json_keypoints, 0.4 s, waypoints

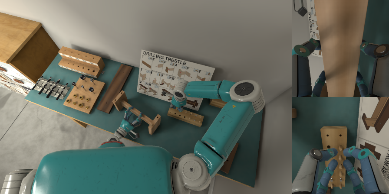R 411 -308 89, 0 0 -100, 34 -94 0, 20, tips 0 -17 123, 17 0 123, 0 17 123, -16 0 123. L 389 -65 74, 78 -63 -1, -44 -54 -72, 79, tips 0 48 123, 45 0 122, 0 -45 122, -48 0 122. Base. Camera 28 -166 1025, 44 4 -90, -4 -100 -7
{"right": {"points": [411.2, -307.5, 208.7, 404.1, -289.3, 88.6, 417.5, -326.7, 88.7], "thumb": [0.0, -16.6, 123.5], "index": [16.7, 0.0, 122.8], "middle": [0.0, 16.6, 122.8], "ring": [-16.5, 0.0, 123.2]}, "left": {"points": [295.9, 10.6, 74.2, 367.4, -91.5, 38.0, 411.1, -38.1, 109.0], "thumb": [0.0, 47.7, 122.5], "index": [44.8, 0.0, 122.2], "middle": [0.0, -44.7, 122.4], "ring": [-48.0, 0.0, 122.5]}, "base": [0.0, 0.0, 0.000]}

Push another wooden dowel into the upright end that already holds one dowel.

{"right": {"points": [410.9, -308.3, 169.2, 403.4, -290.0, 49.2, 417.1, -327.7, 49.3], "thumb": [0.0, -17.2, 122.9], "index": [16.7, 0.0, 122.7], "middle": [0.0, 17.1, 123.0], "ring": [-16.8, 0.0, 123.3]}, "left": {"points": [295.6, 10.4, 74.7, 370.5, -87.5, 43.8, 407.5, -42.3, 104.2], "thumb": [0.0, 7.5, 108.6], "index": [-14.2, -8.0, 84.2], "middle": [7.0, 14.9, 84.4], "ring": [5.0, -4.0, 96.5]}, "base": [0.0, 0.0, -0.001]}
